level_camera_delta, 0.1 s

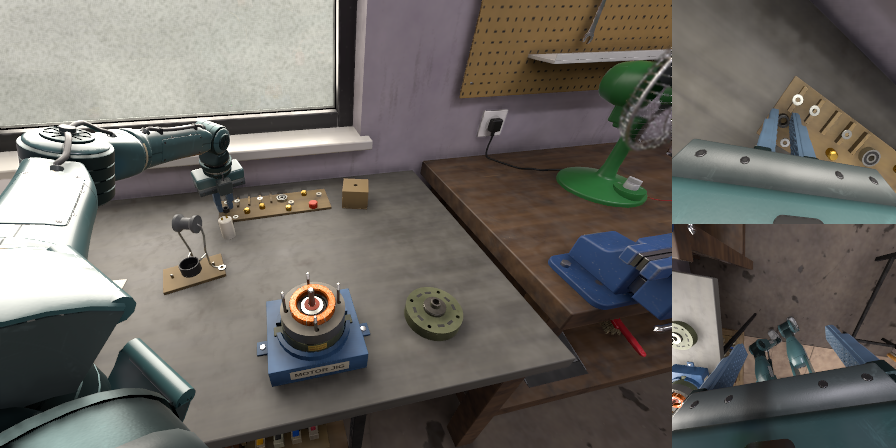R 395 242 37, 0 100 0, 57 0 -82, 110. L -295 446 658, -14 97 20, 81 0 58, 17. Base. Camera 475, 0 61 79, 100 0 0

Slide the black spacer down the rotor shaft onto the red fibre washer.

R500500500 L519462485500497500483 B500500500
